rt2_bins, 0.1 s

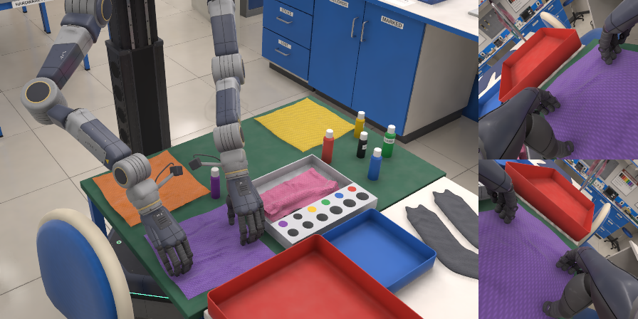R 631 -293 15, 1 5 -100, 100 9 2, 67, tips 15 6 125, 21 88 126, 4 89 125, -13 89 122, -28 90 109. L 641 -116 15, 1 -6 -100, -98 19 -2, 66, tips 15 -7 125, 21 -88 126, 4 -88 125, -12 -88 122, -28 -91 109. Base. Camera 1478 -718 958, -66 48 -57, 58 81 0

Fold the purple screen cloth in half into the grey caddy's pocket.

0 128 128 128 128 128 128 96 128 132 128 128 126 128 128 128 128 128 127 128 128 127 128 128 128 128 128 128 128 101 128 123 128 128 129 128 128 129 128 128 130 128 128 129 128 128 128 128
